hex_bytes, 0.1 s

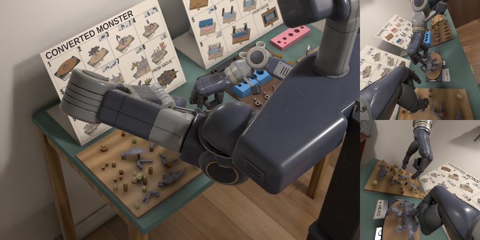R 76 1277 1224, -32 94 -13, -92 -33 -18, 0, tips 21 44 80, 17 46 124, 6 44 74, -10 40 66, -23 39 60. L 5 1231 1116, 0 100 0, -32 0 -95, 27, tips 15 -17 125, 15 -76 125, 7 -43 74, -10 -40 66, -22 -39 60. Base. Camera 1345, 1 73 68, 100 -1 0

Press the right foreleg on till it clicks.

80280B7D4800800800FFF800800800800800800800800800800800800800800800800800800800800800B7C800800800800800800800800800800800800800800800800800800
